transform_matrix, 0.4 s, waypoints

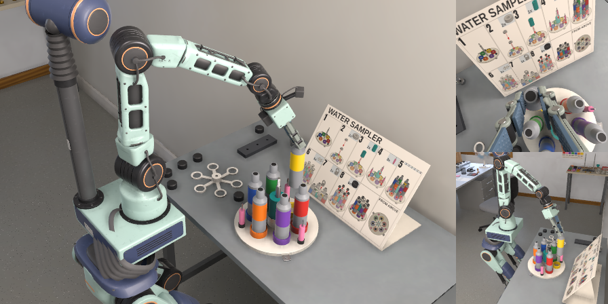R 476 -165 291, 49 -14 -86, -28 -96 0, 24. Base. Camera -561 -1100 1264, 51 62 -59, 77 -64 0
matrix: 0.826 -0.280 0.489 0.476 -0.243 -0.960 -0.138 -0.165 0.508 -0.005 -0.861 0.291; gripper: 0.024
base: 0.000 0.000 0.000

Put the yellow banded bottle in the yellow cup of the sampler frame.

matrix: 0.830 -0.279 0.483 0.463 -0.245 -0.960 -0.135 -0.181 0.502 -0.007 -0.865 0.236; gripper: 0.000
